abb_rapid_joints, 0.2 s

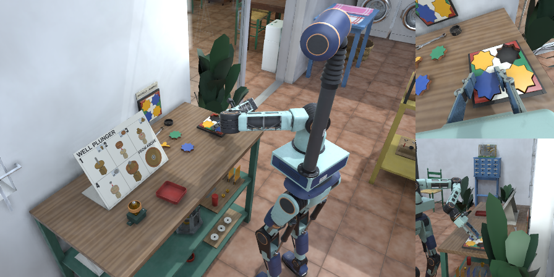R joints -59 90 -70 122 149 74 82, 606 71 48, 67 24 -70, 32 -95 -1, 54. Torso joints 440. Base. Camera -627 1073 1153, 64 -48 -61, -60 -80 0
MoveAbsJ [-58.6,90.1,-69.8,121.7,148.6,74.0,82.4], vmax, fine, tool0;
g_MoveTo 54.1;
Set_torso [440.4];
Set_base [0.0,0.0,0.0];

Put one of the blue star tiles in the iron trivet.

MoveAbsJ [-58.3,90.1,-69.9,121.6,148.5,74.6,82.0], vmax, fine, tool0;
g_MoveTo 64.3;
